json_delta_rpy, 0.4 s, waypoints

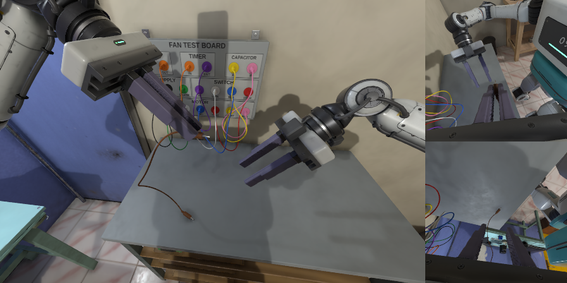R 403 -88 197, -6 70 -71, -100 -8 1, 48. L 375 37 347, -19 -68 -71, -96 27 0, 11. Base. Head 0 40. Camera 155 0 503, 77 0 -64, 0 -100 0

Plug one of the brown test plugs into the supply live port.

{"right": {"position": {"x": 0.0, "y": -0.2, "z": 0.0}}, "left": {"position": {"x": 5.4, "y": -16.3, "z": 63.6}, "rotation": {"roll": -0.2, "pitch": 0.1, "yaw": 4.9}, "grip": 0.00}, "base": {"forward": -0.1, "left": -0.1, "turn_left": 0.0}}
